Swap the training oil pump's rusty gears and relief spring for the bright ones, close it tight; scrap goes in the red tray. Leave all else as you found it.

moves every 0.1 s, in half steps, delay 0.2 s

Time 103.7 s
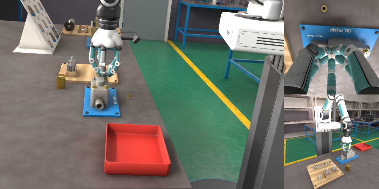C520 R475580525500600500425500433016t500484647i515495647m509513647r490513646l485495646e536436533

R503498503500606500500
R503498501500606500500
R503498501500606500500
R503498501500606500500
R501500502500606500500
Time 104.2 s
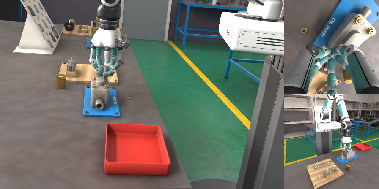C520 R475580526500600500404500527016t500484647i515495647m509513647r490513646l485495646e536436533

R501500502500606500500
R503498501500604500500
R503498501501604502500
R503498501501606502500
R503498501500606500500
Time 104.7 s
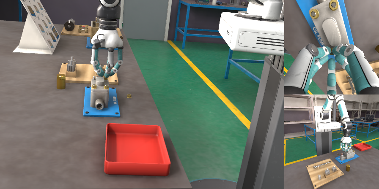C520 R475580526500600500470500595016t500484647i515495647m509513647r490513646l485495646e536436533

R503498501498606501500
R503498501498604501500
R503498501500574500500
R501498502500532500500
hold
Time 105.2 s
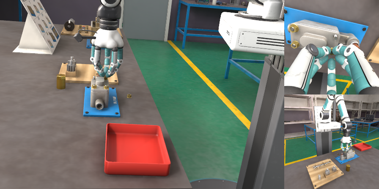C520 R475580525500600500564500577016t500484647i515495647m509513647r490513646l485495646e536436533

hold
R503512501t500501500i499500500m500499500
R503522501t500504500i496501500m498496500r502497500l504501500
R503518501500498500500t500504501i495501500m497496500r503496500
R503506501500488500500t500501501i495502500m497496500l505502500
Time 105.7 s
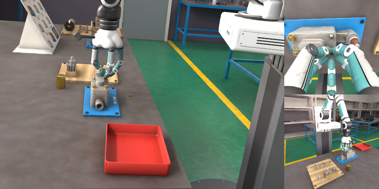C520 R475581526500600500574500567015t500485646i515495647m510513647r490513646l485495646e536437533

R505502502500452500500t500497501i494502500m499500500r500500499l500500499
R505504502500414500500t500497500i494502499r500500499l500500499
R506504500502396499500i492502501m500500499
R508504499502392499500t500502499i490503497m496493496r505494496l510505495
R509504501502392499500t500502500i490502493m494491495r507491495l513507494
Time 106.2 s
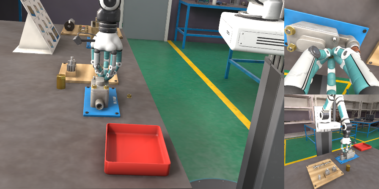C520 R474583526499600499548501588010t500490645i510497648m507511647r490512647l485494648e535438533

R507504501501392497500t500504499r506492496l511504495
R505504502501392497500
R506504504500394500500m495492495r504493496
R506506504500394500500t500503499m496493496r505493496l510505495
R505508502502392499500
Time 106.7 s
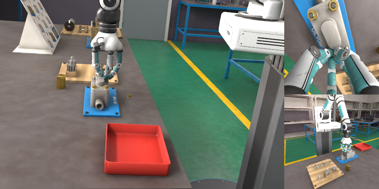C520 R474583525500600500452500588007t500491645i510499648m506510646r492511647l487494647e535438533

R505508502501392497500l509505495
R505508502501392497500
R503508503500392500500
R503508503500394500500
R503510503500394500500
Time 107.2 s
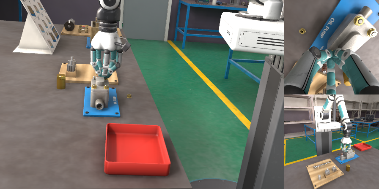C520 R475582525500600500400500508003t500492645i508501646m505508645r492508646l488494647e535438533

R503510503500392500500t500502499
R502510504500392500500t500503498i490500495m497494496r506495496l510505494
R502510504501392502500t500504498i489500494m496493496r507494495l511506493
R502510504501394502500t500505497i488501493m495492494r508493494l513506492
R501510502500394500500i487501492m495491494l514506492
